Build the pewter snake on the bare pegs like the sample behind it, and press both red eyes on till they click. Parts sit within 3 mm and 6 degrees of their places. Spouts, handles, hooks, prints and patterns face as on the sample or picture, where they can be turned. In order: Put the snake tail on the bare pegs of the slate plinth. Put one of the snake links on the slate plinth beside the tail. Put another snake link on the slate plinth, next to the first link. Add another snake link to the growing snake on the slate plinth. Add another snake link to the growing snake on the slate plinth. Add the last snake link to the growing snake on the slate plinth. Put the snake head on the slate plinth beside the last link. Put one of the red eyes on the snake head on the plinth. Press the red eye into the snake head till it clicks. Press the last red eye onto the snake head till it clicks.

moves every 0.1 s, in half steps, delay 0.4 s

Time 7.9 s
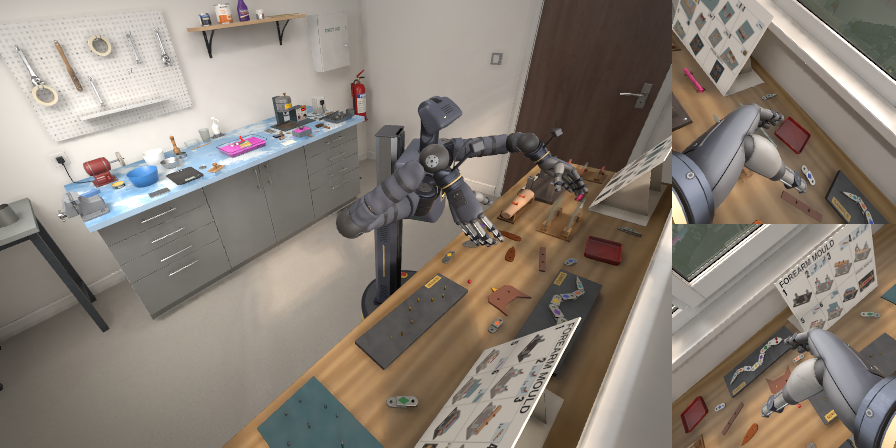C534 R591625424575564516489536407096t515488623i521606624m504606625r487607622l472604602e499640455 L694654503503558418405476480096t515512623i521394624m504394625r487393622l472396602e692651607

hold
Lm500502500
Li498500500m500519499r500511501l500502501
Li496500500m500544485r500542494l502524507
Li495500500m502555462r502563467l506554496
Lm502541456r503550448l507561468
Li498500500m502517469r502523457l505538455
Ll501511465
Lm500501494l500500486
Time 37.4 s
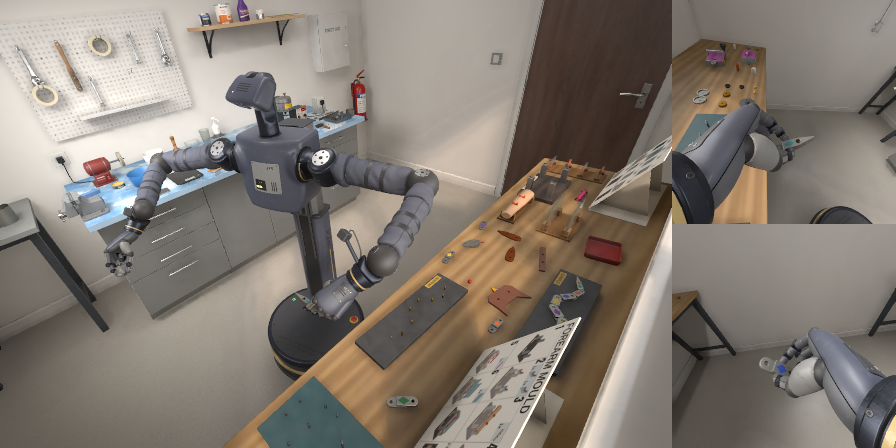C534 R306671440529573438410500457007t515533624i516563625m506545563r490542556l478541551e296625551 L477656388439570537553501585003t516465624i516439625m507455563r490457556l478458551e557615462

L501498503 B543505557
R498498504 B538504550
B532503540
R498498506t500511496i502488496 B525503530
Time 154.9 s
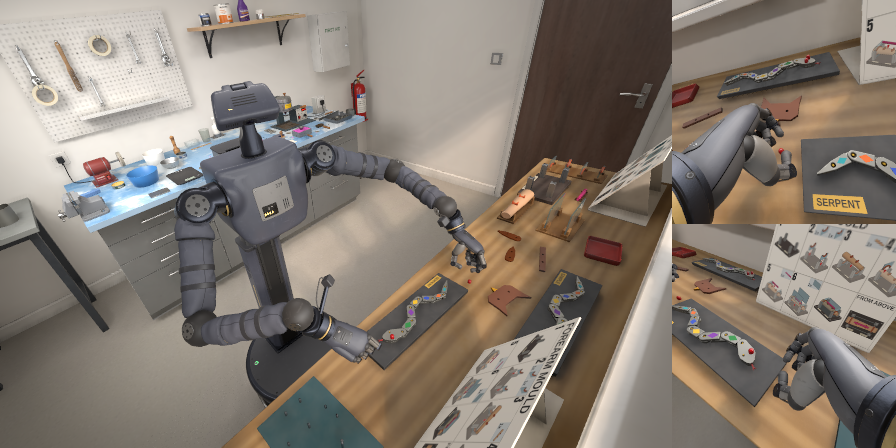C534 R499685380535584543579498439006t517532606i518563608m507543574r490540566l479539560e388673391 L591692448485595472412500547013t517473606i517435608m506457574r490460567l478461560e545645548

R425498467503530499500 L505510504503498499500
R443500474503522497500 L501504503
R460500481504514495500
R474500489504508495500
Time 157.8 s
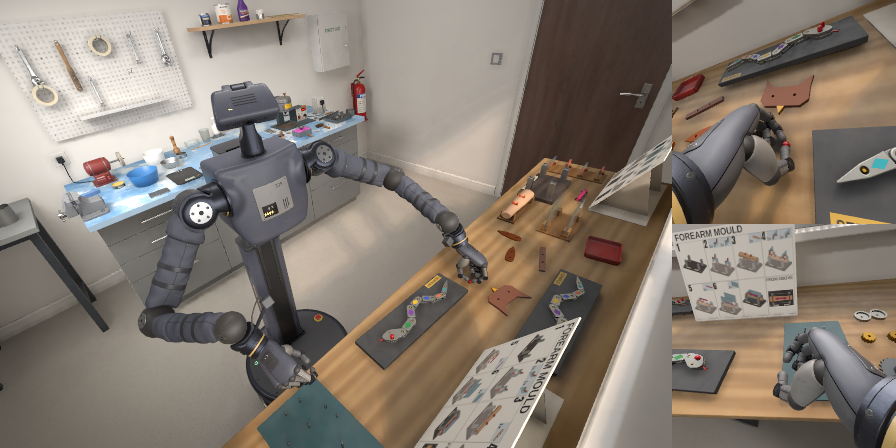C534 R469683365559575532548500412006t517532607i518562608m507543574r490540566l479539560e358673400 L596706449490597478410500543001t518466607i518444609m506457574r490460566l479461560e544651543

L464450477t501492497i502508496m500500497r500500497l501500498
L447446465500496500500t501492496i502509495m500500497r500500497l501499498
L432448455502494501500t501491496m500500497r500500497l501499498
L424456449502494501500
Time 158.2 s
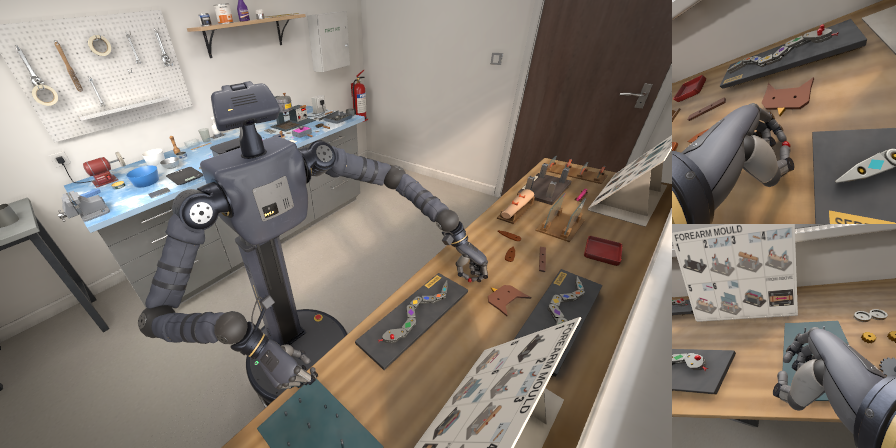C534 R469683365559575532548500412006t517532607i518562608m507543574r490540566l479539560e358674400 L595702448490597478409500542001t518466606i519444608m506457571r490460563l479461557e545649543

L421466446500496500500m500500497r500500497l500500498
L419474445500496500500
L417480444500494500500m500500497r499499498l500500498e498518441
L417486444500494500500
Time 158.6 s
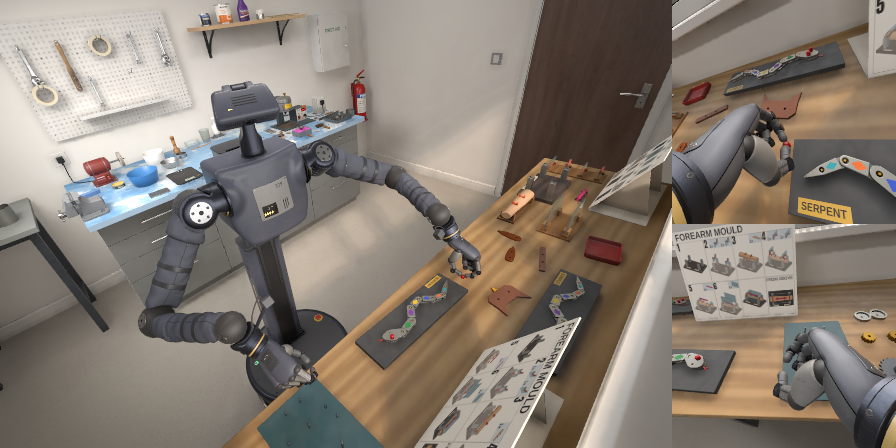C534 R469683365559575532548500412006t517532607i518562608m507543574r490540566l479539560e358674400 L582690440491597478408500539000t518466607i520445609m506456568r491460560l479460554e546650538

L415492443499494502500
L415498443499494502500m500499499r500499499l500499499
L417504444502494501500
L415510443502494501500
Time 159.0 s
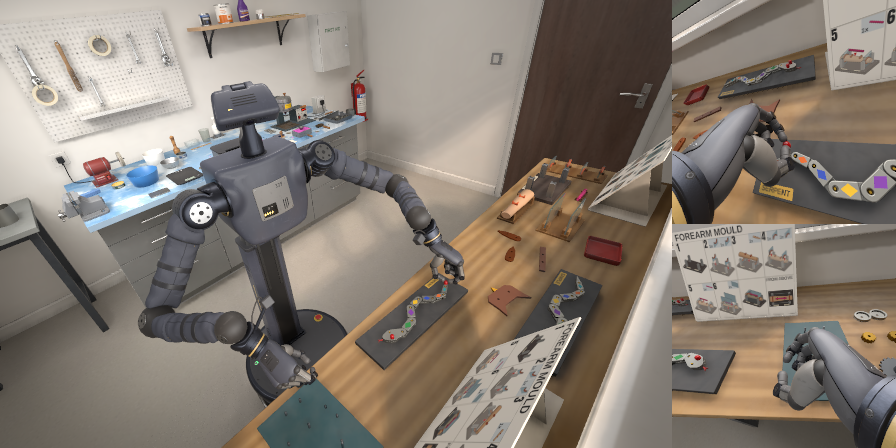C534 R469683365558575532548500412006t517532607i518562608m507543574r490540566l479539560e358673400 L564685427492597477406501535000t518466607i520445609m506456564r490459558l479460552e545654525

L415514443500494500500r500499499l500499500e469520424
L419522445500494500500e465518427
L422526448500496500500e460522434
L435528458500496500500e461520447
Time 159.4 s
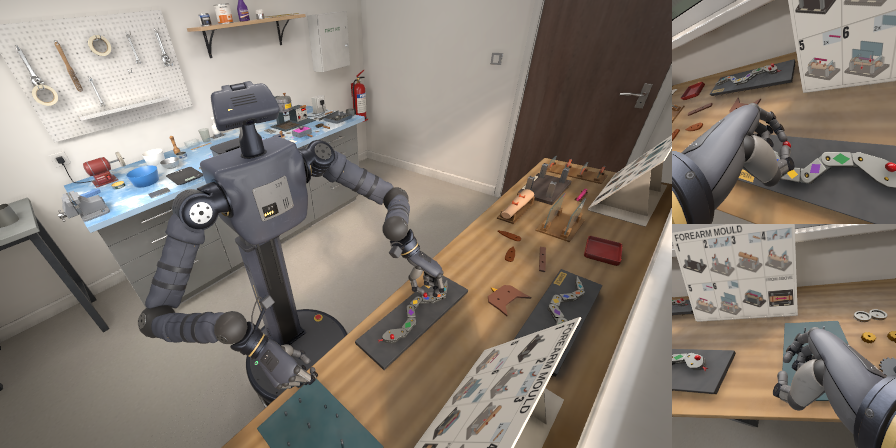C534 R469683365558575532548500412006t517532607i518562608m507543574r490540566l479539560e358674400 L546685415492597477405500530001t518466607i520445609m506456563r490459557l478459551e540661508

L450528469
L465524479
L479516487
L490508492500498500500
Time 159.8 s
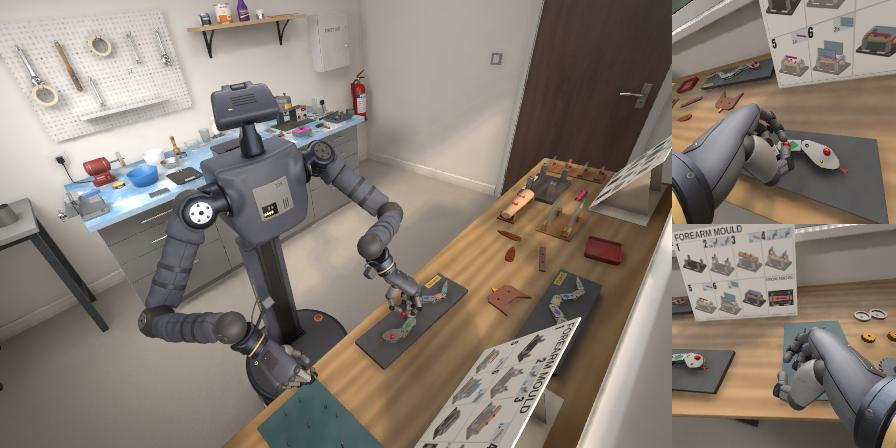C534 R469683365559575532548500412006t517532607i518562608m507543574r490540566l479539560e358674400 L528690403493597477404500527001t518466607i520445609m506455563r490458556l478458551e532665494

L497504497
L500502500
hold
hold
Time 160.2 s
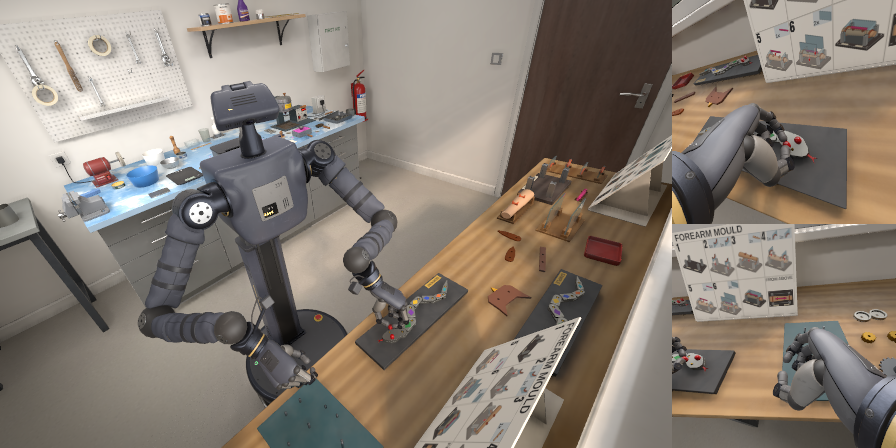C534 R469683365559575532548500412006t517532607i518562608m507543574r490540566l479539560e358673400 L521694398494597477403500526001t518466607i520445609m506455563r490458556l478458551e528667490

hold
hold
L500502500
L499506502
L501510503
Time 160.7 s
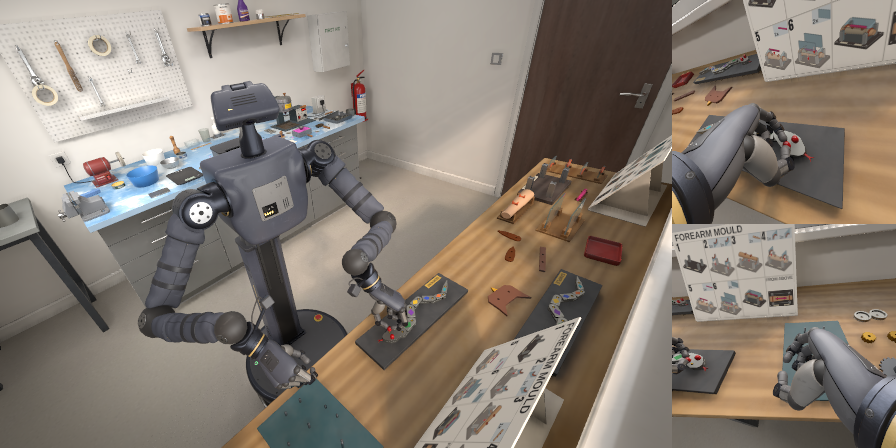C534 R469683365559575532548500412006t517532607i518562608m507543574r490540566l479539560e358673400 L521695398494597477403500525001t518466607i520445609m506455563r490458556l478458551e527667490

L501508503
L500508500
L500508500
L500506500
L499506502
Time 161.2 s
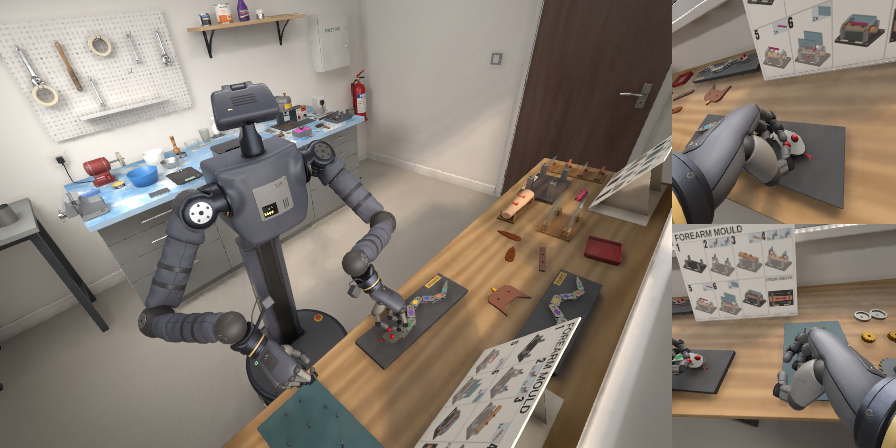C534 R469683365559575532548500412006t517532607i518562608m507543574r490540566l479539560e358673400 L521697398494597477403500525001t518466607i520445609m506455563r490458556l478458551e527668490

L499506502
L500506500
L500506500
hold
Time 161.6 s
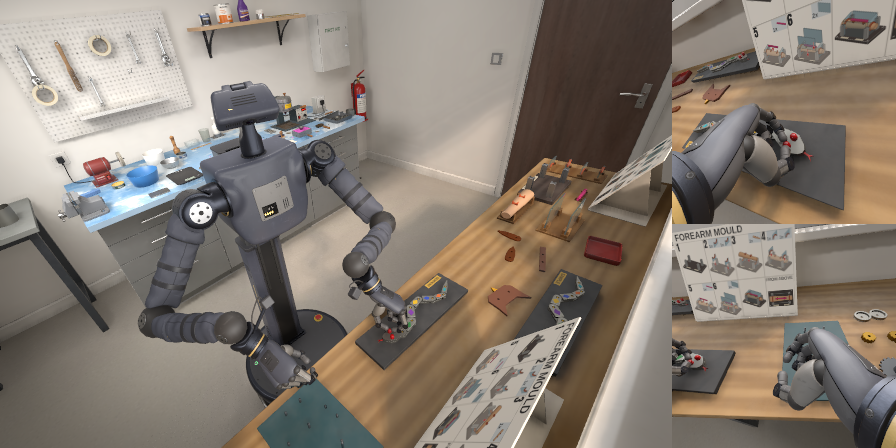C534 R469683365559575532548500412006t517532607i518562608m507543574r490540566l479539560e358673400 L521698398494597477403500525001t518466607i520445609m506455563r490458556l478458551e527668491

hold
L500500500
L500500500500500500500
hold
hold
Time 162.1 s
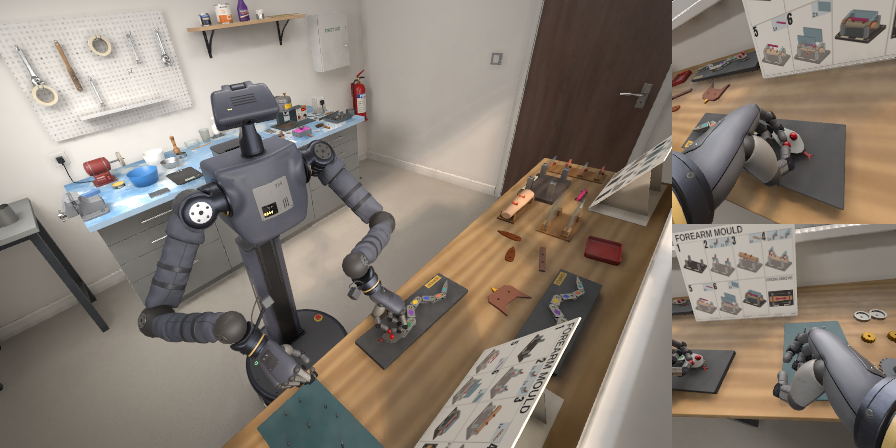C534 R469683365559575532548500412006t517532607i518562608m507543574r490540566l479539560e358673400 L521698398494597476403500525001t518466607i520445609m506455563r490458556l478458551e527669491

hold
hold
L500502500t502486493i502514491m500500501r500499501
Lt503477486i504521484r500500501l501501501
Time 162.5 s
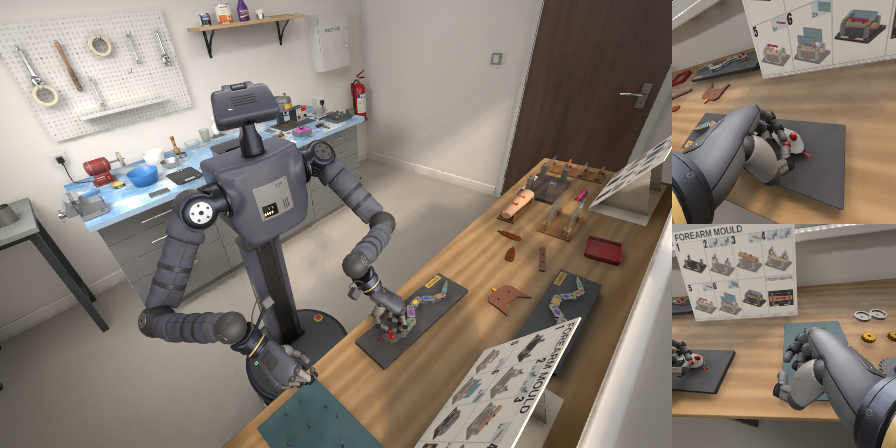C534 R469683365559575532548500412006t517532607i518562608m507543574r490540566l479539560e358673400 L521698398494597476403500525001t518466607i520445609m506455563r490458556l478458551e527669491

L500504500t505472480i506525478
L500510500t504472480r500500499
L500514500m500499499l500499499
L500518500
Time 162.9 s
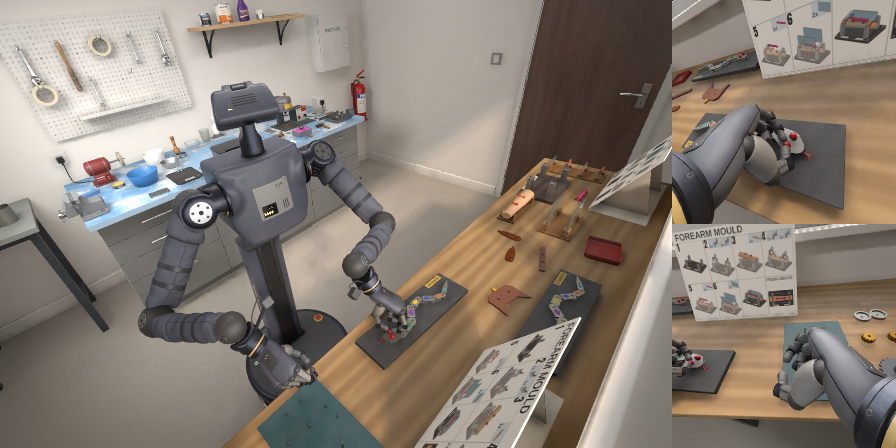C534 R469683365559575532548500412006t517532607i518562608m507543574r490540566l479539560e358673400 L521698398494597476403500525001t518466607i519445609m506456564r490457557l478458551e527669491

L500524500
L500526500
L500530500
L500536500
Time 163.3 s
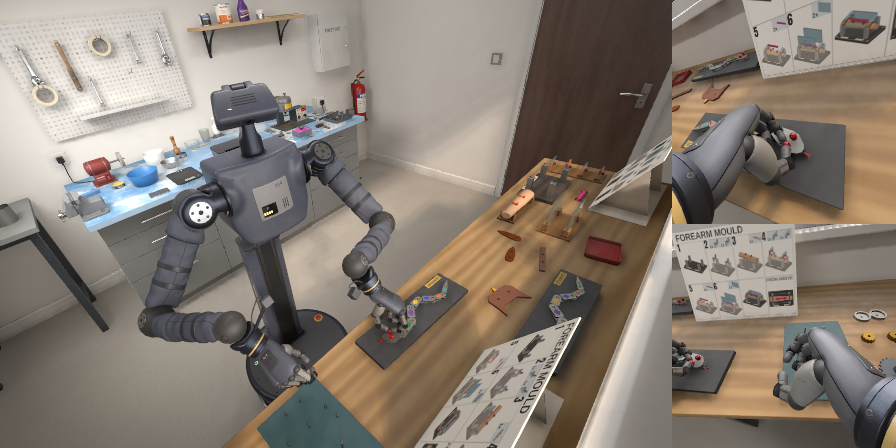C534 R468683365559575532548500412006t517532607i518562608m507543574r490540566l479539560e358673401 L521698398494597476403501525001t519466607i519444608m506455563r490458556l478458551e527669491

L500540500
L502544501
L502546501i506527481r499499500
hold
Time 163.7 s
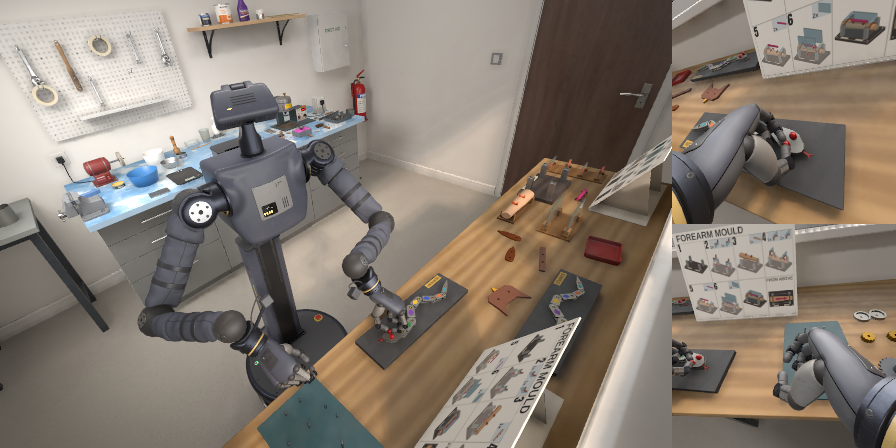C534 R468683365559575532548500412006t517532607i518562608m507543574r490540566l479539560e358673401 L521699398495597475403501525001t519465606i519444608m506455563r490457556l478458551e526669492

hold
L505506493502500501500
hold
R504502495
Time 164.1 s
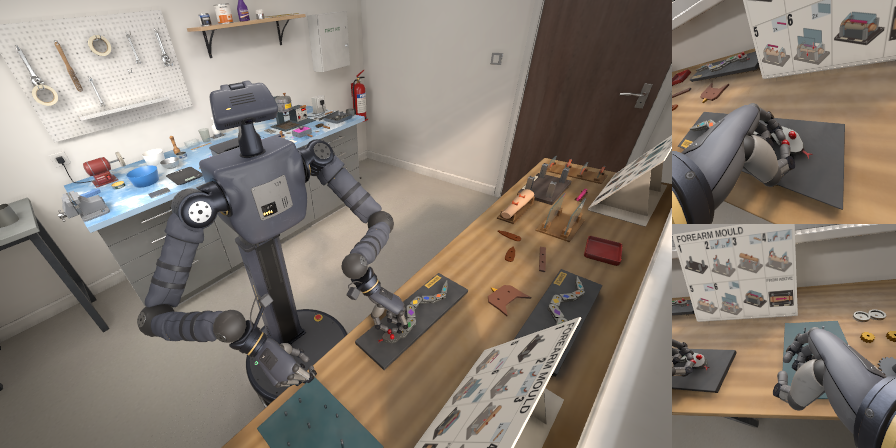C534 R468683366559575532548500412006t517532607i518562608m507543574r490540566l479539560e358673401 L521699398495596474403502525001t519465605i519442606m506455563r490457556l478458551e526670492

hold
L503510497
hold
L502502496500500500500
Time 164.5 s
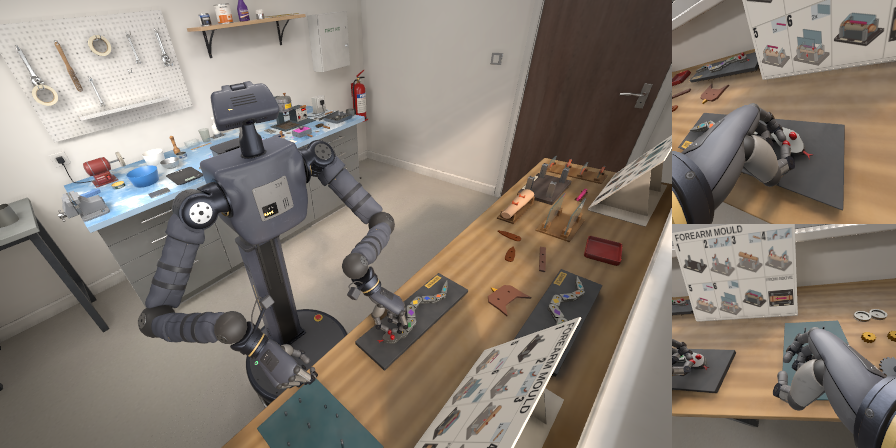C534 R469683365559575532548500412006t517532607i518562608m507543574r490540566l479539560e358674400 L521699398495596474403502525001t519465607i519444608m506455563r490457556l478458551e526670492

hold
Lt503473479i507526478
L501504498
L500500500
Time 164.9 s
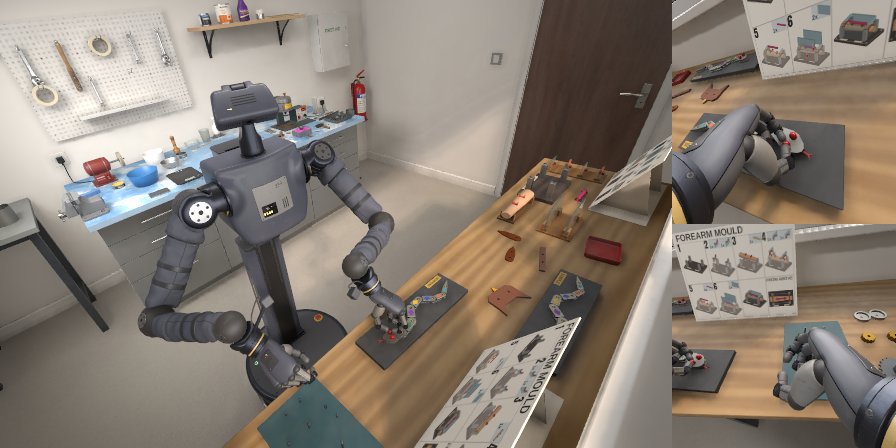C534 R469683365559575532548500412006t517532607i518562608m507543574r490540566l479539560e358673400 L521699398495596474403502525001t519465607i519444609m506455563r490457556l478458551e526670492

hold
hold
hold
hold
L500504500t501485491i503515491
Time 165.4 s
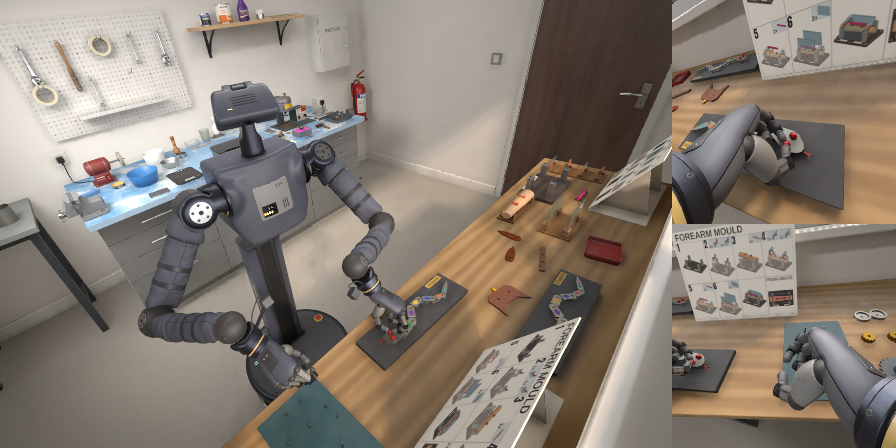C534 R469683365559575532548500412006t517532607i518562608m507543574r490540566l479539560e358673400 L521699398495596474403502525001t519465607i518444609m506455563r490457556l478458551e526670492

L503508499t500501500i500501500
L503510499t500502500i500499500
Lt500503500i499497500
L500508500t500504500i499495500
Li499494500m500501503r500501502l500501501
Lt499502500m500501506r500502505l501502505
Lt499499500i500499500r500501504l500501503
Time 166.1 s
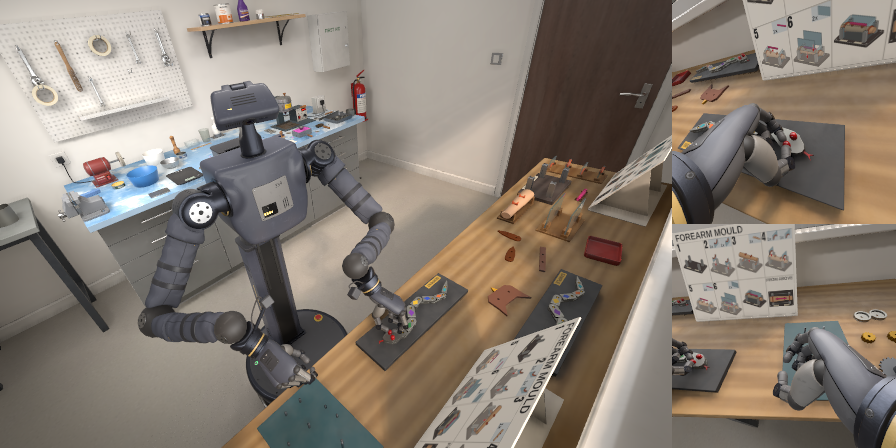C534 R469683365559575532548500412006t517532607i518562608m507543574r490540566l479539560e358673400 L522699398495596474403502525002t519466607i519444608m506455563r490457556l478458551e526670492

Lt499498500m500500506r501503504l501502505
Li500501499m500501505r501502504l500501504
L500498500
L500496500m500500502r500500502l500500502
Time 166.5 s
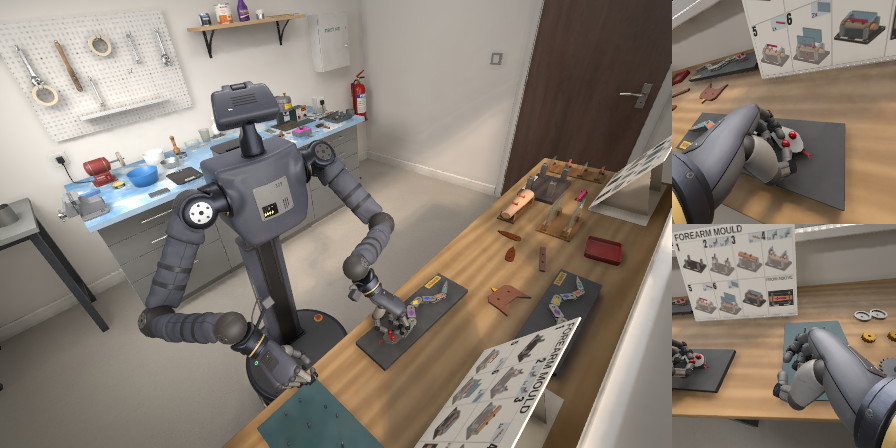C534 R469683365559575532548500412006t517532607i518562608m507543574r490540566l479539560e358673400 L522700398495596474403502525008t518470607i518438609m506456567r490458559l478460554e526670492

L500492500m500500502r499500502
L500486500l501500501
L500476506497500503500r500499501
L496464516490500504500r500499501
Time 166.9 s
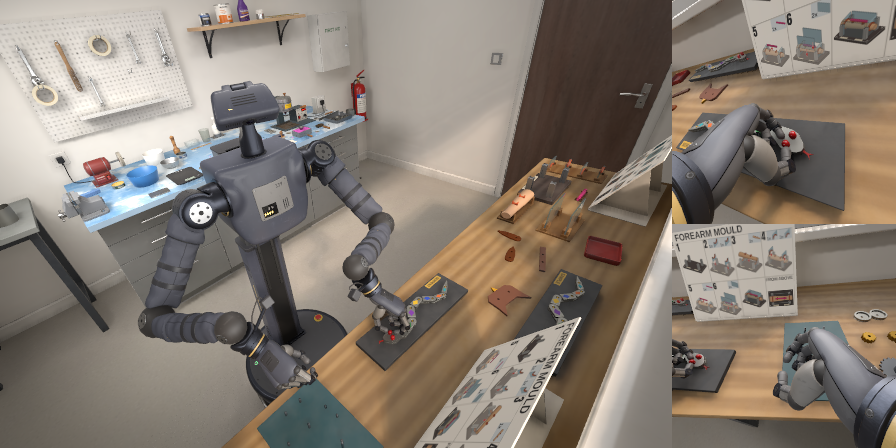C534 R469683365559575532548500412006t517532607i518562608m507543574r490540566l479539560e358673400 L522700398495596474403502525006t518468607i518438608m506457573r491461564l478461558e526670492

L494460526482500506500t499508500i499491500
L491460533475500507500t499512501i499487500
L490462539473500508500t499512501i499489500
L489464541470500509500t499506500e514508564
